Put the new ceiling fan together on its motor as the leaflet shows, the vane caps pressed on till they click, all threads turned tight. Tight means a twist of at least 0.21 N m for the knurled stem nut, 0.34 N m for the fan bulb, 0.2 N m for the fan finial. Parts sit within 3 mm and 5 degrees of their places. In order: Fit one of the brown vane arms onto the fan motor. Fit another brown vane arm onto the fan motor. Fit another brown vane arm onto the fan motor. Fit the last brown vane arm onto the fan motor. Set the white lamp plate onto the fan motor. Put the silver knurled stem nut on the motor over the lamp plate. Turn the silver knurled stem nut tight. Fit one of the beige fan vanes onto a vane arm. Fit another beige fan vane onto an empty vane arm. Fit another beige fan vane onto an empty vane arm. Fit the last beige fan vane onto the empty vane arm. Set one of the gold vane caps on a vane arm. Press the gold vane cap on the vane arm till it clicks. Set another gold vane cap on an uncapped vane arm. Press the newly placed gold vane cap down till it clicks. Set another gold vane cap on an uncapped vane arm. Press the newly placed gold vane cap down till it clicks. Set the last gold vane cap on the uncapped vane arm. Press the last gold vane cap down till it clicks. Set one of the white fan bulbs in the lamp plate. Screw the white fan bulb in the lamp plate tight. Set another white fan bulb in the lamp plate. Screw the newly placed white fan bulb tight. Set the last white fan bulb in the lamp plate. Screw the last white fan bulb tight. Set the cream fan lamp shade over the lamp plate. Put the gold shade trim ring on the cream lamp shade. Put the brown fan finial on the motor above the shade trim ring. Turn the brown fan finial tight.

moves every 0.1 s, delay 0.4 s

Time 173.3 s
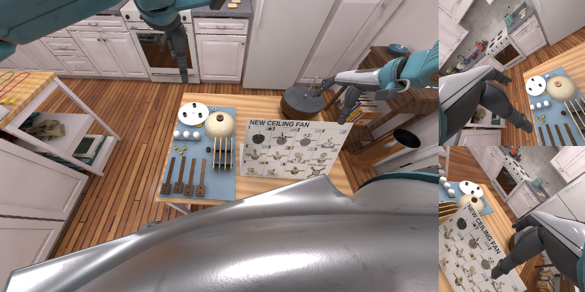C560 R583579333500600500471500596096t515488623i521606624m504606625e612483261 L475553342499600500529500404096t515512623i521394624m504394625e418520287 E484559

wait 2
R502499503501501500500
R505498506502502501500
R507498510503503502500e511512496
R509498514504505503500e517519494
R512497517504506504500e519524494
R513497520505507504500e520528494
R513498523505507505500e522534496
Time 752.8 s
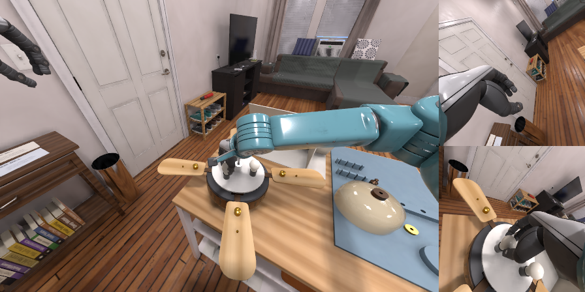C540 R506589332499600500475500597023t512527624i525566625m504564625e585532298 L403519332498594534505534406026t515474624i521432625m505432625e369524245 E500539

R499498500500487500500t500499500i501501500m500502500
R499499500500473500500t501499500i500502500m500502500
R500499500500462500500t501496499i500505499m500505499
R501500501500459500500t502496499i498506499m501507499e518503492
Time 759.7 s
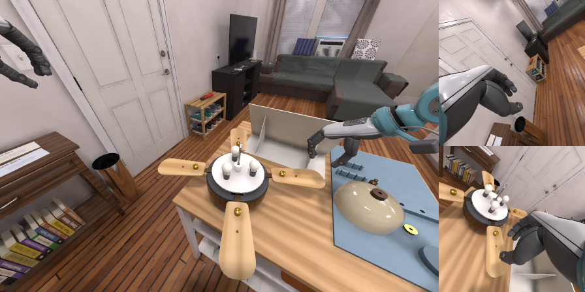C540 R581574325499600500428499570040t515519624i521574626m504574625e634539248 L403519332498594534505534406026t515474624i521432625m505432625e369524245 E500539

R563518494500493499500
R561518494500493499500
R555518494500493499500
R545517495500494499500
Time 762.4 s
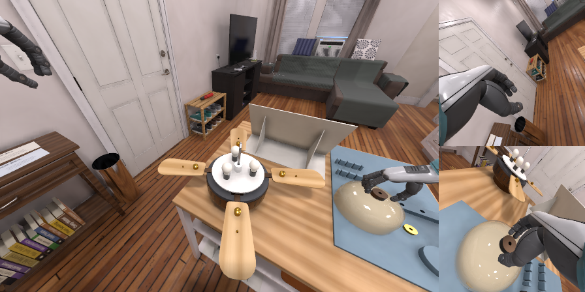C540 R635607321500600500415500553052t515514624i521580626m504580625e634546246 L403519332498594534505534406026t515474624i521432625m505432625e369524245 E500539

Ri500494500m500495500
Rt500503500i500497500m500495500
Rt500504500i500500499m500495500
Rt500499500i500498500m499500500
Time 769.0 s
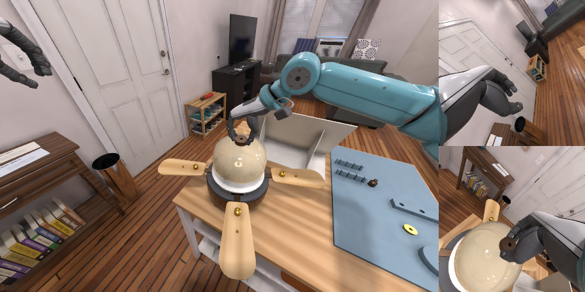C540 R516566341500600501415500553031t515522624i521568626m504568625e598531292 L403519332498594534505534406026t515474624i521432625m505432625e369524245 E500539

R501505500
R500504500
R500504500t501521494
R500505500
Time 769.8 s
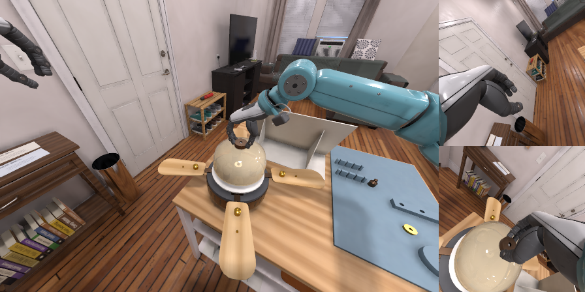C540 R516570341501600501415500553031t515522624i521568626m504568625e598533293 L403519332498594534505534406026t515474624i521432625m505432625e369524245 E500539

R500504499
R500504500
R500505500
R500505500
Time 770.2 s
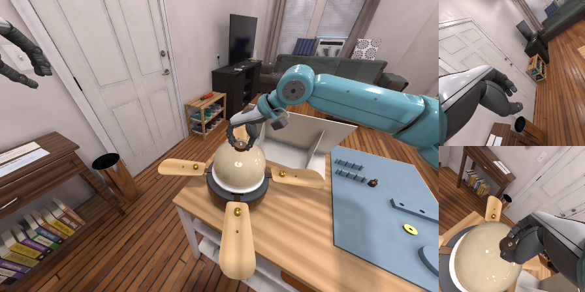C540 R516573341501600501415500553031t515523624i521568626m504568625e598534293 L403519332498594534505534406026t515474624i521432625m505432625e369524245 E500539

R500504500
R500504500
hold
hold
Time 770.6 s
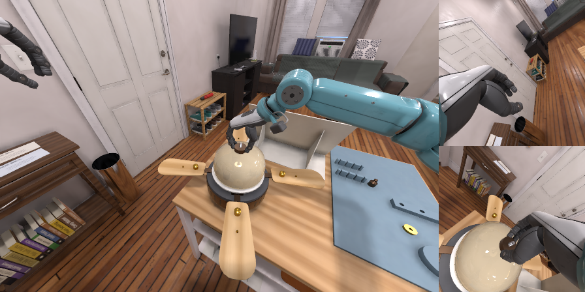C540 R516575341501600501415500553031t515523624i521568626m504568625e598535292 L403519332498594534505534406026t515474624i521432625m505432625e369524245 E500539

hold
hold
hold
R500501500t500511498i500493498m501496499
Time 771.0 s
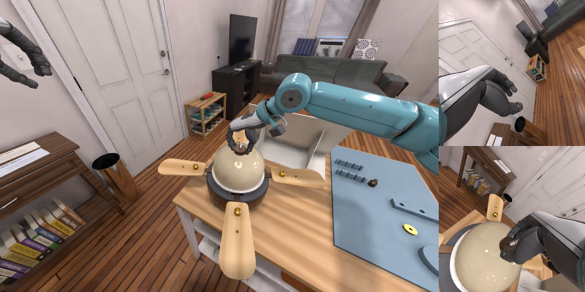C540 R516576341501600501415500553031t515522624i521568626m504568625e598536293 L403519332498594534505534406026t515474624i521432625m505432625e369524245 E500539

Rt501500500i500499500m500499500
Rt500499500i500501500m500501500
Rt500499500i500502500m500502500
Rt500499500i500503500m500503500
Rt500498500i500503500m500503500
Rt500494500i500508500m500507500
Rt500495500
Rt500498500i500505500
hold
R500498500
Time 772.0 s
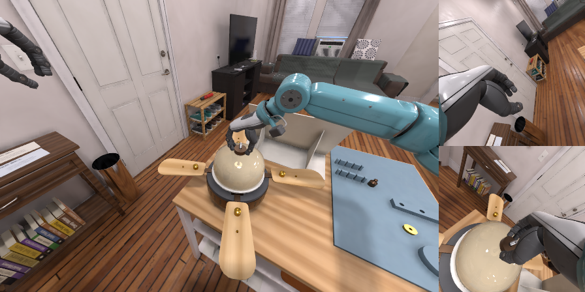C540 R516576341501600501415500553038t515519624i521572626m504572625e598536293 L403519332498594534505534406026t515474624i521432625m505432625e369524245 E500539

R500492500
R500486500
R500483500
R500484500
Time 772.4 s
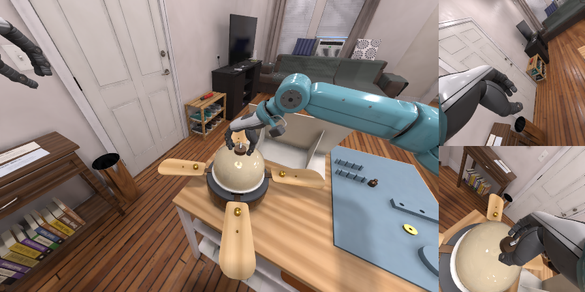C540 R516576341501600501415500553047t515516624i521578626m504577626e598536293 L403519332498594534505534406026t515474624i521432625m505432625e369524245 E500539

R500489500
hold
hold
hold
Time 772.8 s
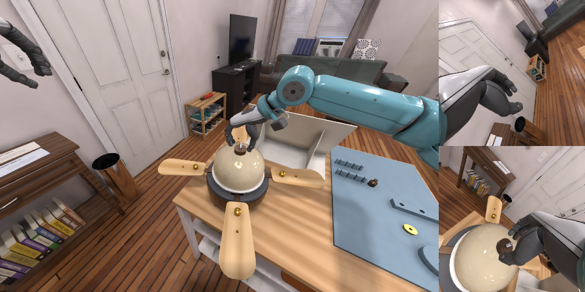C540 R516570341501600501415500553046t515516624i521578626m504577626e598533293 L403519332498594534505534406026t515474624i521432625m505432625e369524245 E500539

Rt500499500i500501500m500499499
Rt500493501i499508501m500490495
Rt500483501i497518501m501475480
Rt500476499i495524498m502468460
Rt500478498i495520497m502478460
Rm501490472
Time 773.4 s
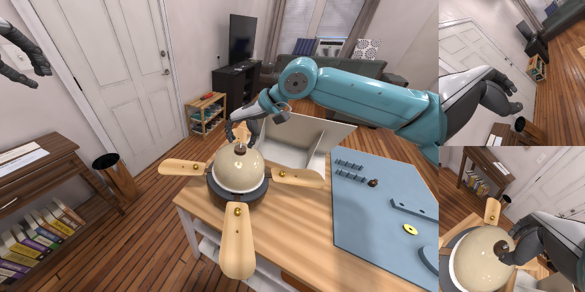C540 R516569341501600501415500553047t515515625i521579626m504575624e598533293 L403519332498594534505534406026t515474624i521432625m505432625e369524245 E500539

Rm501498486
Rm500499493
hold
R504500501499502500500t500509501i500495501
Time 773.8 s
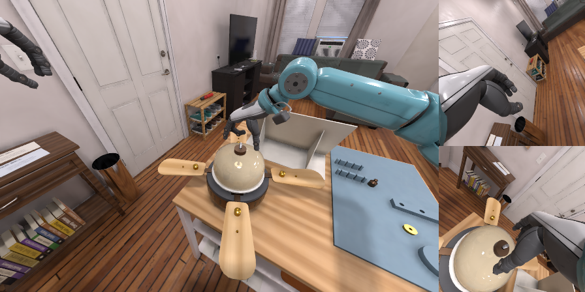C540 R516569341501600501415500553070t515490624i515605624m506544581e598533293 L403519332498594534505534406026t515474624i521432625m505432625e369524245 E500539

R509500502497507500500t500515502i500489502
R518500505494513500500t500515499i500489501
R528501508491520500500t500512494i500487496e510494493
R536502510488526500500t500511488i500489491e512492491
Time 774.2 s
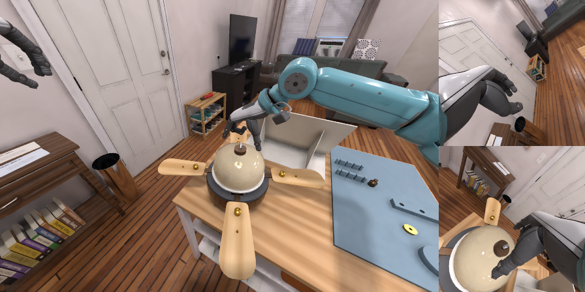C540 R517569341501600500416501554069t515490623i515604624m506543575e598533292 L403519332498594534505534406026t515474624i521432625m505432625e369524245 E500539

R541503509487529500500t501511484i500488485
R542505508487530501500t501509487i501489486
R542507507488530500500i500496492
R543509505489530500500t500503497i500497496
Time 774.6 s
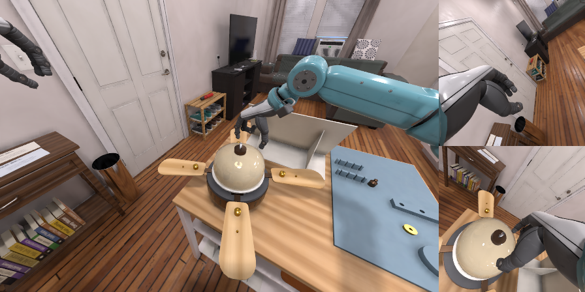C540 R528569344500599488433509574042t515508619i515587622m506543575e602531290 L403519332498594534505534406026t515474624i521432625m505432625e369524245 E500539

R543510503489530499500t500502499i500498498
R543512501490530499500t500505499i501494497m500500497
R543513500490530498500t500501500i500499500m501500500e512499489
R544514498491530498500t500499500e512499489
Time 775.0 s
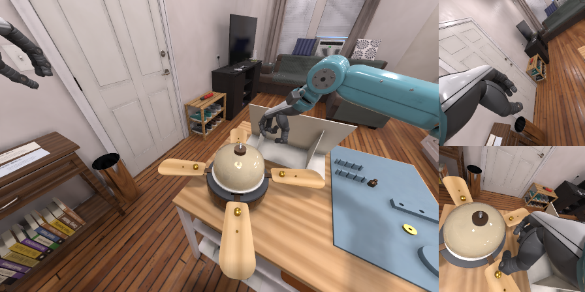C540 R545572346489595472471524593029t516517607i516578609m506543575e608531285 L403520332498594534505534406026t515474624i521432625m505432625e369524245 E500539

R544514496492530498500m500500501e513500487
R544515494493529497500
R544516492493529497500
R543518491493529496500
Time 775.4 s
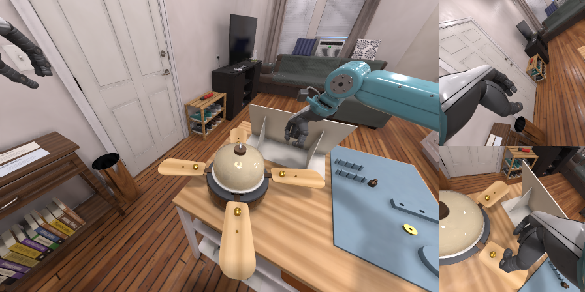C540 R561576346479591466509537593024t516520606i516574607m506543573e612531282 L403519332498594534505534406026t515474624i521432625m505432625e369524245 E500539

R543518490494529495500
R543518487494528495500
R544518485495528495500
R543518484495528494500
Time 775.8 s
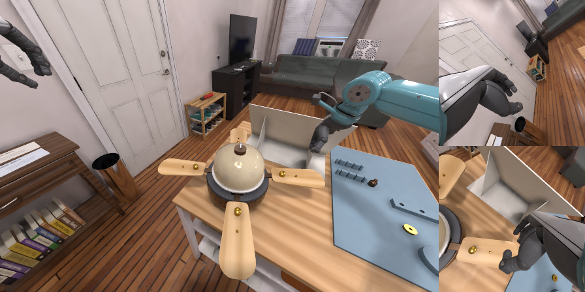C540 R582584343466589469552545572027t516518606i516576608m506543574e619533275 L403519332498594534505534406026t515474624i521432625m505432625e369524245 E500539

R543518483496527493500
R542518481497527493500e509502486
R541518479497526492500
R541517478497526492500
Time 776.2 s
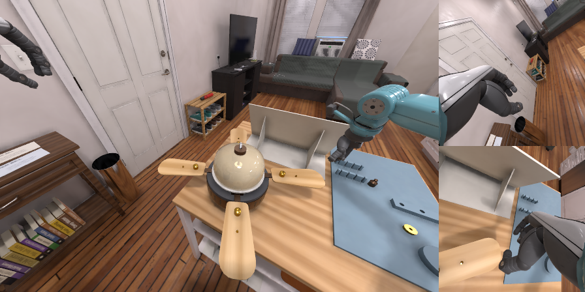C540 R598591338461589476577545545027t516518606i516576608m506543574e623535270 L403519332498594534505534406026t515474624i521432625m505432625e369524245 E500539

R541517477497526491500
R540517476497526490500
R539516474498525490500
R539516472498524489500
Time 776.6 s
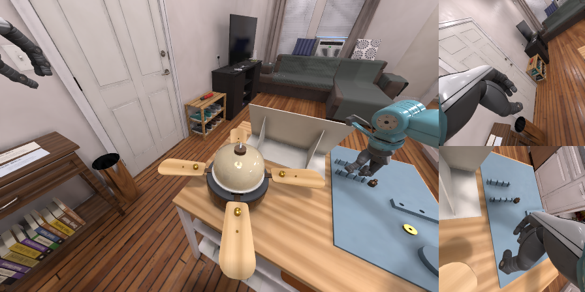C540 R619599330464593488593536504027t516518606i516576608m506543574e628538263 L403519332498594534505534406026t515474624i521432625m505432625e369524245 E500539

R539516471498524489500
R537516470498524488500
R536515468499524487500
R534514469499522487500
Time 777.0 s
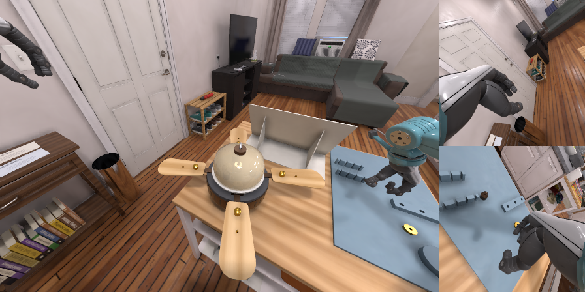C540 R634606321474596496593524471027t516518606i516576608m506543574e630540259 L403519332498594534505534406026t515474624i521432625m505432625e369524245 E500539

R530514473499519489500
R521516481499514492500
R511519490499507496500
R504516497500502498500
